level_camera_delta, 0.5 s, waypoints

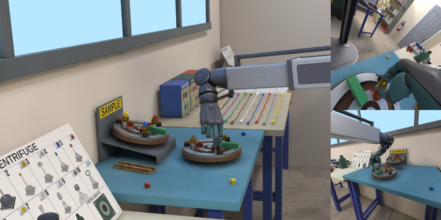R 155 445 1526, -1 100 1, 6 1 -100, 20, tips 16 30 123, 24 66 123, 7 66 122, -9 31 78, -18 32 70. Base. Camera 1369, -1 21 98, 100 4 0

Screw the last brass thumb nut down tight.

R501501499499613500480t502526488i499484497m499490496r500499494l503499493 B500500500
